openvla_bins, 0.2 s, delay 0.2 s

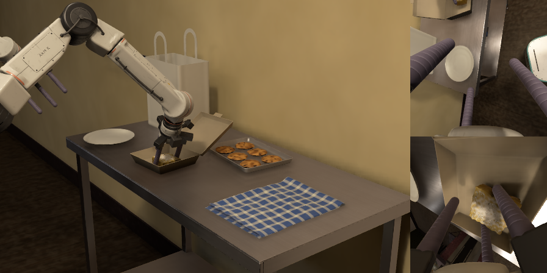R -145 69 1900, -24 70 67, 97 19 15, 75. L -553 -126 1991, 66 75 6, -54 53 -65, 116. Camera 688, -2 -95 -31

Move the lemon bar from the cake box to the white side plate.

128 128 128 128 128 128 159 128 128 128 128 128 128 255
